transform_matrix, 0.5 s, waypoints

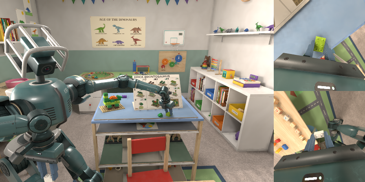R 327 -249 131, 1 -1 -100, -97 -22 0, 30. L 561 617 32, 16 36 -92, 92 -40 0, 31. Base. Camera 780 -548 584, -37 88 -31, 92 39 0
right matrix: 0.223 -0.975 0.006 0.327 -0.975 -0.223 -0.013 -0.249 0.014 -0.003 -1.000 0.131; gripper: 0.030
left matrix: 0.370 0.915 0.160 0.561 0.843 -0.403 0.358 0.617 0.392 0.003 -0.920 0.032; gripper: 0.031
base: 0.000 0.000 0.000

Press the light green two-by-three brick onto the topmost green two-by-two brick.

right gripper: 0.000
left matrix: 0.448 0.874 0.189 0.556 0.807 -0.486 0.334 0.604 0.384 0.003 -0.923 0.078; gripper: 0.000
